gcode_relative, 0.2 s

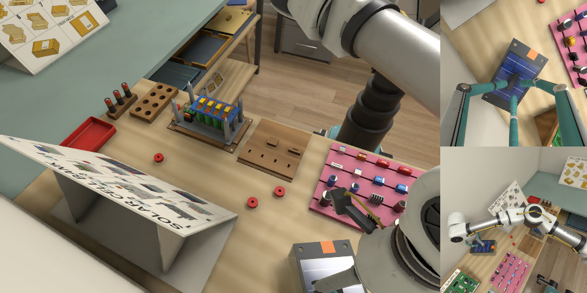R 743 -31 957, 1 0 -100, -50 86 0, 29, tips 0 -21 200, 18 10 199, -18 10 200. Base. Camera 872 -144 1409, -52 -32 -79, -45 89 -7

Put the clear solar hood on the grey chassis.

G91 G1 X-0.6 Y0.3 Z-13.8 A0.0 B0.0 C0.0 S29.8
